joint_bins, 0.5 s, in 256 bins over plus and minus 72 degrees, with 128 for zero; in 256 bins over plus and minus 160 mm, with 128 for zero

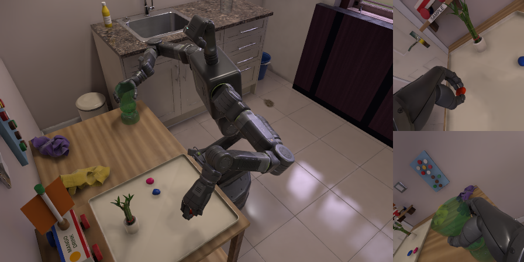R joints 84 61 -78 134 -159 34 -37, 482 -46 142, 17 95 -27, 98 -17 3, 67, tips 15 5 124, 21 88 126, 4 85 126, -13 90 121, -27 92 108. L joints 141 114 -105 111 -115 81 -155, 353 606 74, 5 3 -100, -86 -50 -6, 16, tips 15 -31 124, 24 -62 125, 6 -63 125, -10 -42 57, -22 -41 52. Torso joints 175. Base. Camera 499 1083 921, -23 -69 -68, -95 32 0

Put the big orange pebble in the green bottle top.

128 148 126 130 137 110 121 255 128 115 127 128 141 127 128 145 127 128 141 128 127 137 123 130 108 130 151 133 147 166 5 128 128 128 128 128 128 128 128 128 128 128 128 128 128 128 129 128 128 128
